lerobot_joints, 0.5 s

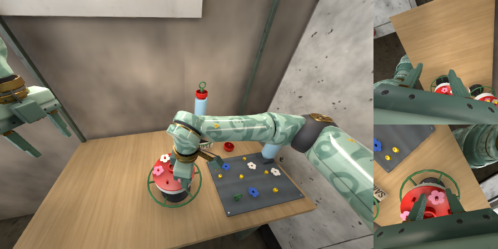R joints 92 14 -88 110 -132 113 -20, 380 2 146, 0 0 -100, -98 21 0, 46. L joints 129 72 -95 119 -120 134 -109, 379 340 317, 1 0 -100, 95 -32 1, 60. Torso joints 320. Base. Head 0 38. Camera 160 1 541, 79 0 -61, 0 -100 0
{"right_j1.pos": 92.4, "right_j2.pos": 14.0, "right_j3.pos": -87.9, "right_j4.pos": 109.5, "right_j5.pos": -131.7, "right_j6.pos": 112.7, "right_j7.pos": -19.6, "right_grip.pos": 42, "left_j1.pos": 128.9, "left_j2.pos": 71.8, "left_j3.pos": -95.3, "left_j4.pos": 118.5, "left_j5.pos": -119.8, "left_j6.pos": 134.4, "left_j7.pos": -109.2, "left_grip.pos": 54, "t1.pos": 320.0, "forward.pos": 0.0, "left.pos": 0.0, "turn_left.pos": 0.0, "pan.pos": 0.0, "tilt.pos": 37.9}

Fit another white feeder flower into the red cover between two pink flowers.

{"right_j1.pos": 96.8, "right_j2.pos": 29.9, "right_j3.pos": -91.8, "right_j4.pos": 116.1, "right_j5.pos": -128.1, "right_j6.pos": 110.1, "right_j7.pos": -37.4, "right_grip.pos": 42, "left_j1.pos": 128.9, "left_j2.pos": 71.8, "left_j3.pos": -95.3, "left_j4.pos": 118.5, "left_j5.pos": -119.8, "left_j6.pos": 134.4, "left_j7.pos": -109.2, "left_grip.pos": 54, "t1.pos": 320.1, "forward.pos": 0.2, "left.pos": 0.1, "turn_left.pos": 0.0, "pan.pos": -0.2, "tilt.pos": 37.9}
